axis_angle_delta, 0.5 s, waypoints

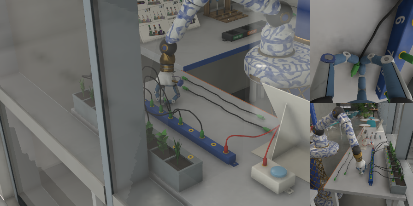R 544 -183 -1, 21 11 -97, 89 -43 14, 8, tips 0 -16 130, 5 3 133, -12 9 131. Base. Camera 1644 1354 1013, -50 -73 -47, -81 59 -5

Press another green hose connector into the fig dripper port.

position: -0.1 0.1 -0.5; rotation: 0.92 0.36 0.15 0.2; gripper: 0.0; thumb: 0.0 0.8 -0.3; index: -1.3 -0.8 -1.1; middle: 1.0 -0.8 -0.7
base: 0.0 0.0 0.0
